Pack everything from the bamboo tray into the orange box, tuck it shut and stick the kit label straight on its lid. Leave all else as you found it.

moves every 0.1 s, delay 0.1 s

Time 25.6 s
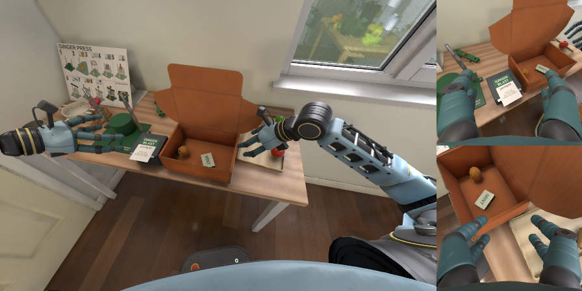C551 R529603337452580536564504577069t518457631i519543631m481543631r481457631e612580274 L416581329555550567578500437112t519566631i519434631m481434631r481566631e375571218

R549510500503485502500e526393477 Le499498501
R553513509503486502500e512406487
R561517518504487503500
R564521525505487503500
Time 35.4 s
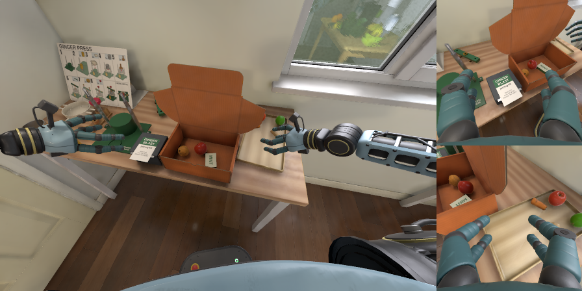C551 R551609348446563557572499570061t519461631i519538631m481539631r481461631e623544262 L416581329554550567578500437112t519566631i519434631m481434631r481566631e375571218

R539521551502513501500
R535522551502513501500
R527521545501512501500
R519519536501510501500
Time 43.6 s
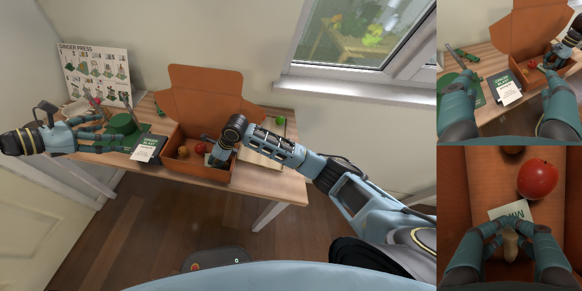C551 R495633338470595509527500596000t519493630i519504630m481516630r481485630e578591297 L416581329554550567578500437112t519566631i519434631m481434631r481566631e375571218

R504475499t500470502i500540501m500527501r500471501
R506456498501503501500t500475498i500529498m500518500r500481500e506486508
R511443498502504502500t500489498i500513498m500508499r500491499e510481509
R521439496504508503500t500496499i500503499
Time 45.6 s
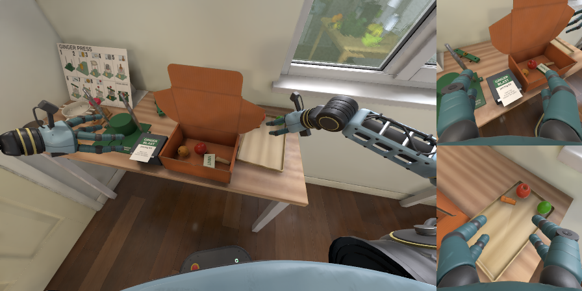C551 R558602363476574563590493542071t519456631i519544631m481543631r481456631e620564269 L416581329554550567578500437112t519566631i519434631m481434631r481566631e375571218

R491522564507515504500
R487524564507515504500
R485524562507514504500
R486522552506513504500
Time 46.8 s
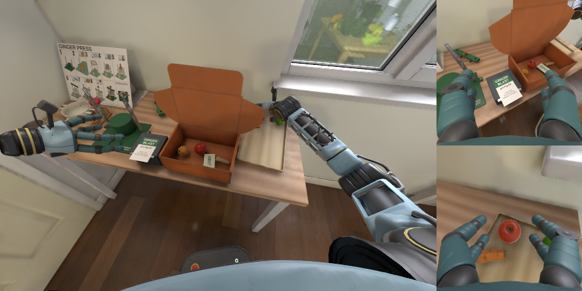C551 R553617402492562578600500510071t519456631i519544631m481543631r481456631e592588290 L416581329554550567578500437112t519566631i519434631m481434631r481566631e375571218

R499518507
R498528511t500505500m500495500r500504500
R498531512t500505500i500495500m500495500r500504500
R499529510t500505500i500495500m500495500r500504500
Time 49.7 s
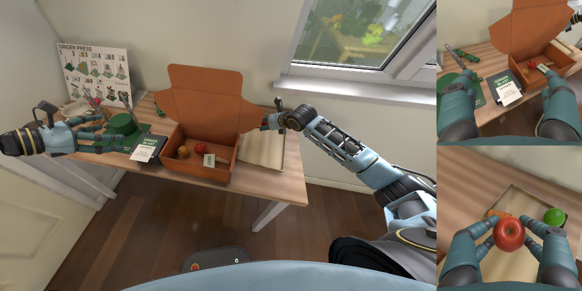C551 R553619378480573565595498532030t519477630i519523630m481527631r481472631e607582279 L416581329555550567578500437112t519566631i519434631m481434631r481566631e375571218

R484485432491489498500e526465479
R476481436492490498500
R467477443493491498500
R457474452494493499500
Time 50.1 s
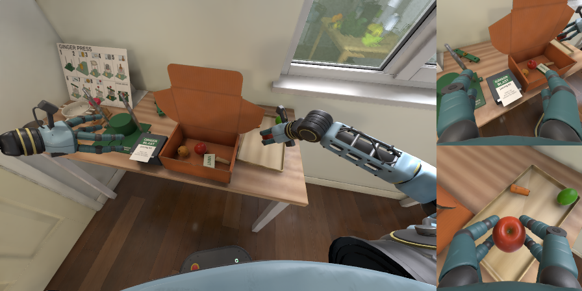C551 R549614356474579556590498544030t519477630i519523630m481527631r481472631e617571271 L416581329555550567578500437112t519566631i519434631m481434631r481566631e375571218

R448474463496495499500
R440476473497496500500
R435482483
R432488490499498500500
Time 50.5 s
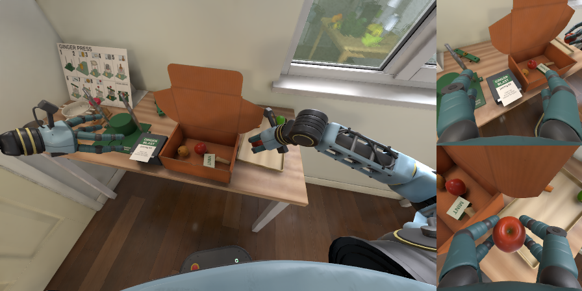C551 R533606342472582550587499550030t519477630i519523630m481527631r481472631e613576276 L416581329554550567578500437112t519566631i519434631m481434631r481566631e375571218

R430497496
R431507500e437523538
R434519504e442519528
R440531506e449517518
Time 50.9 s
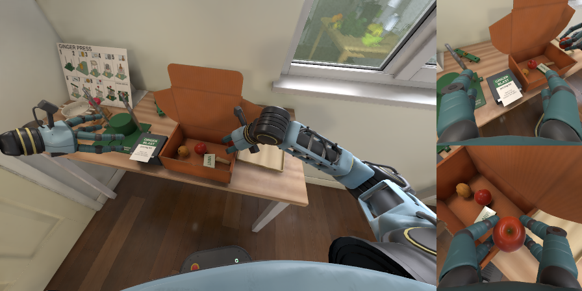C551 R507605340472583548586499551030t519477630i519523630m481527631r481472631e587589293 L416581329554550567578500437112t519566631i519434631m481434631r481566631e375571218

R450541507e459517507
R463547508500499501500
R477546506
R488538505
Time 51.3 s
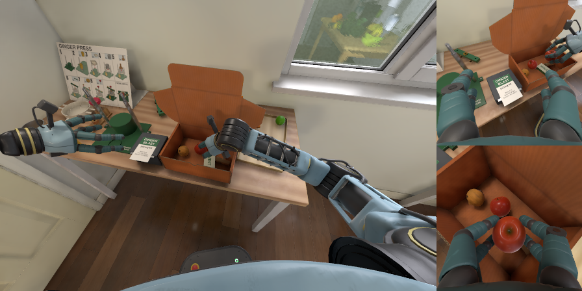C551 R491616342472583548586499551030t519477630i519523630m481527631r481472631e577593295 L416581329554550567578500437112t519566631i519434631m481434631r481566631e376571218

R496526503
R500514501
hold
hold
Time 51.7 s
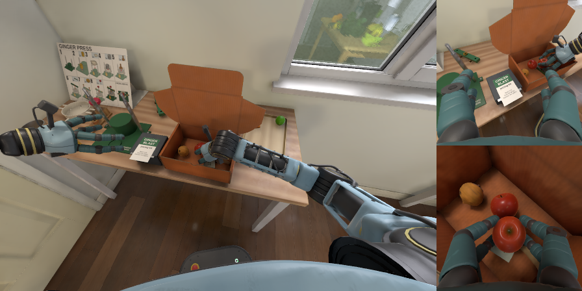C551 R487627343471583548586500552030t519477630i519523630m481527631r481472631e574597293 L416581329554550567578500437112t519566631i519434631m481434631r481566631e376571218

hold
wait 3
R502500499
hold
hold
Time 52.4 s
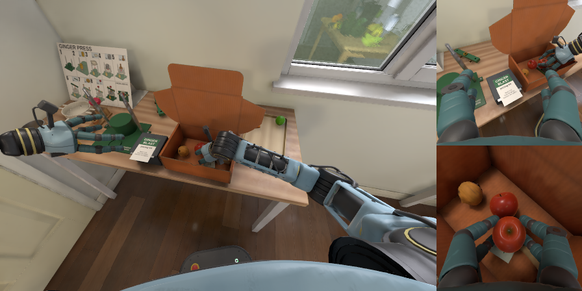C551 R487627343471583548586500552030t519477630i519523630m481527631r481472631e575597293 L416581329554550567578500437112t519566631i519434631m481434631r481566631e376571218

hold
R502499500t500507498i500489497m500487497r500512497
R502496499t500502499i500496499m500496499r500504499
R503486498t500499500i500501500m500501500r500499500
R504473496501499500500t500497500i500503500m500503500r500497500
R509457493501497501500t500495500i500505500m500505500r500495500e509487509
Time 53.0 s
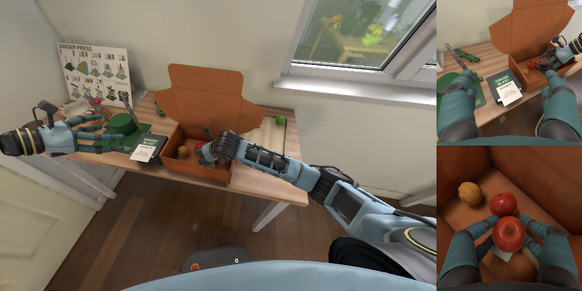C551 R488626343471583548586500552032t519476630i519524631m481528631r481471631e575597293 L416581329554550567578500437112t519566631i519434631m481434631r481566631e376571218

R516446491502495502500t500485500i500515500m500513500r500487500e516482509
R529443488502492503500i500513500
R541450487503489504500t500491500m500506500r500494500
R555468488504487504500i500504500r500500501
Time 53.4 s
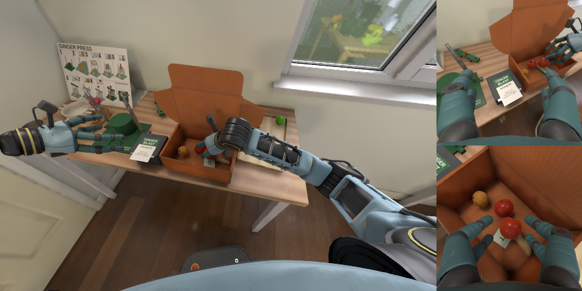C551 R493610341467581548583501556055t519464631i519535631m481538631r481461631e580592295 L416581329555550567578500437112t519566631i519434631m481434631r481566631e376571218

R564487489505485505500r500502500
R568506492505484505500m500499500
R568518496505482505500t500500501
R566524502505481506500
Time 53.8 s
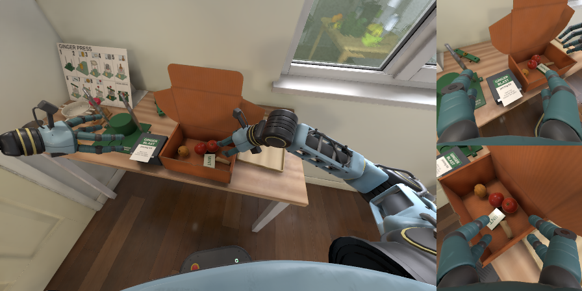C551 R512603337455577545572502569061t519461630i519539631m481539631r481461631e604584283 L416581329555550567578500437112t519566631i519434631m481434631r481566631e375571218

R564525512505481506500
R558521528506482506500
R550516544506484506500
R537511557506487505500
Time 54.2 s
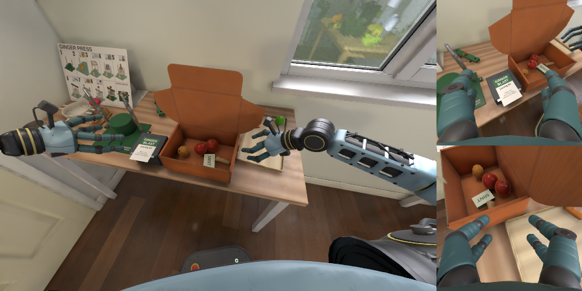C551 R532612341440571537555502584061t519461631i519539631m481539631r481461631e620565267 L416581329555550567578500437112t519566631i519434631m481434631r481566631e375571218

R525508563505489504500e474541529
R515507566503492503500e464541541
R509507567502494502500
R505509567
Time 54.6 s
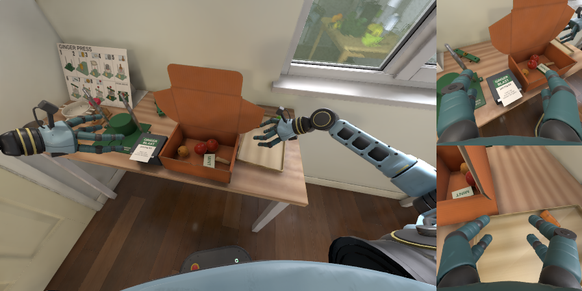C551 R544615365431565532542501591061t519461631i519539631m481539631r481461631e609579278 L416581329554550567578500437112t519566631i519434631m481434631r481566631e375571218

R502510565501498500500
R498512556
R495512543
R495508526
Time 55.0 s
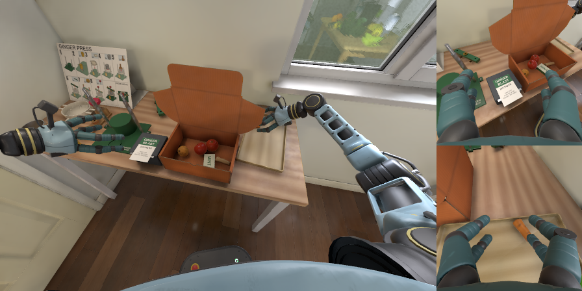C551 R545619384429563530540501592061t519461631i519539631m481539631r481461631e596582291 L416581329554550567578500437112t519566631i519434631m481434631r481566631e375571218

hold
R497501502
hold
hold
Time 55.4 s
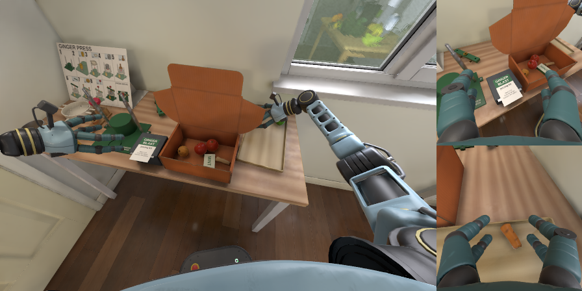C551 R544621391429564530540500592061t519461631i519539631m481539631r481461631e589581297 L416581329554550567578500437112t519566631i519434631m481434631r481566631e375571218

R499499499
hold
hold
R499498499
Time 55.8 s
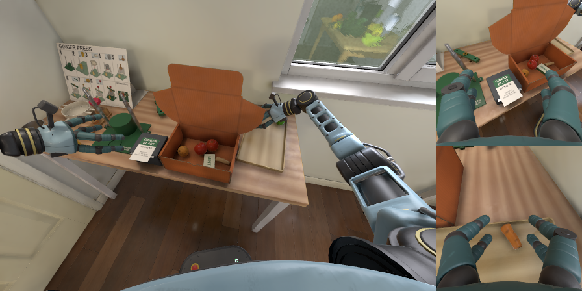C551 R544621391430564530540500592061t519461631i519539631m481539631r481461631e589581297 L416581329554550567578500437112t519566631i519434631m481434631r481566631e375571218

hold
hold
hold
R500499498
hold
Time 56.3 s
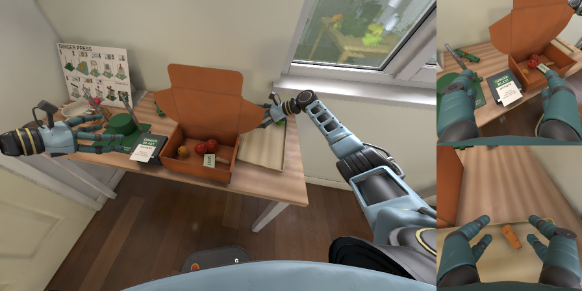C551 R544621391430564530540500592061t519461631i519539631m481539631r481461631e589581297 L416581329554550567578500437112t519566631i519434631m481434631r481566631e375571218

hold
R497502499500498500500t500505500i500495500m500495500r500505500
R494506500500497500500
R491510501500495500500i500495500m500495500r500505500
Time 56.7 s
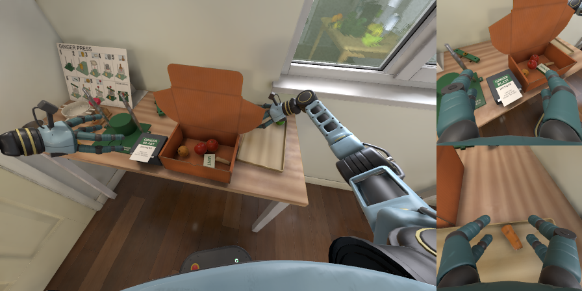C551 R543621391429564530539500592057t519463631i519537631m481537631r481463631e589581297 L416581329554550567578500437112t519566631i519434631m481434631r481566631e375571218

R490513501500494500500t500505500i500495500m500495500r500505500
R489514501500494500500t500505500i500495500m500495500r500505500
R489514500500495500500t500505500i500495500m500495500r500505500
R491513500500496500500t500505500i500495500m500495500r500505500
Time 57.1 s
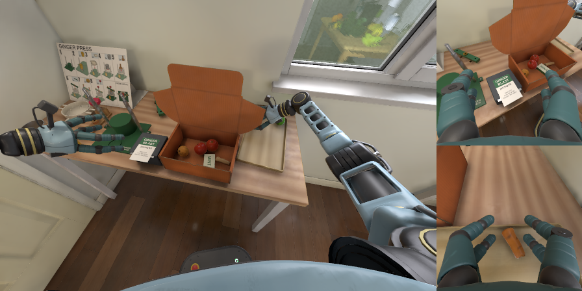C551 R540626391427564525532500595046t519469631i519531631m481532631r481469631e583581301 L416581329554550567578500437112t519566631i519434631m481434631r481566631e375571218

R494512500t500506500i500495500m500495500r500505500
R496511500t500506500i500495500m500495500r500505500
R497509499t500506500i500495500m500495500r500505500
R499506499t500506500i500495500m500495500r500505500
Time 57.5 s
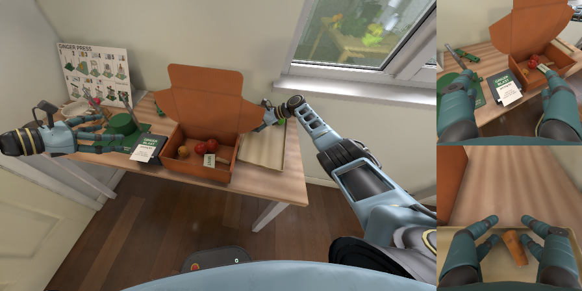C551 R537630391427564523530500596034t519476631i519526631m481526631r481474631e578580303 L416581329554550567578500437112t519566631i519434631m481434631r481566631e375571218

Rt500506500i500495500m500495500r500505500
Rt500506500i500495500m500495500r500505500
Rt500506500i500496500m500495500r500505500
Rt500506500i500496500m500500499r500500499
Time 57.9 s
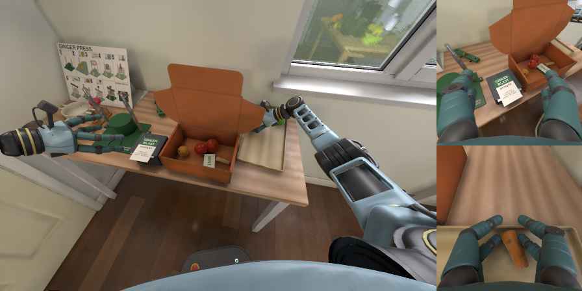C551 R537631392427564523530500595020t519484631i519520631m481522631r481478631e577580304 L416581329554550567578500437112t519566631i519434631m481434631r481566631e375571218

Rt500506500i500496501m500501500r500499500
Rt500506500i500496501
Rt500506500i500495500
Rt500506500i500494500
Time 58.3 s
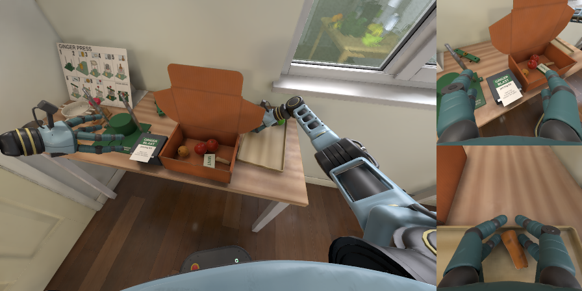C551 R537631392427564523530500595010t519490632i519516632m481523631r481477631e577580304 L416581329554550567578500437112t519566631i519434631m481434631r481566631e375571218

Ri500494500r500501500
Ri500494500
Ri500494500
Ri500494500
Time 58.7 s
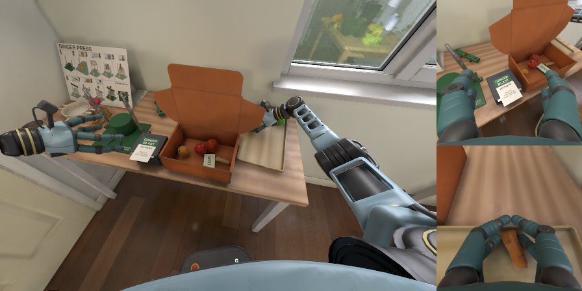C551 R537631392427564523530500595000t519495632i519510632m481523631r481478631e577580304 L416581329554550567578500437112t519566631i519434631m481434631r481566631e375571218

Rt500503498i500496498m500495499r500504499
Rt500505498i500495497m500493498r500507498
R500499498500499500500t500501499i500496499m500494500r500506500
Rt500503499i500493498m500496499r500504499
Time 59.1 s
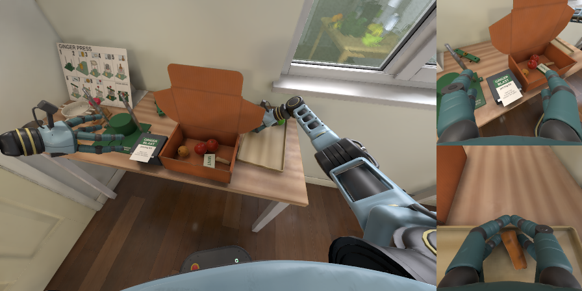C551 R537631392427564523530500595000t519496631i519508631m481521631r481479631e577580304 L416581329554550567578500437112t519566631i519434631m481434631r481566631e375571218

Rt500504499m500496499r500505499
Rt500504498i500493497r500505498
R502496494
R505490484
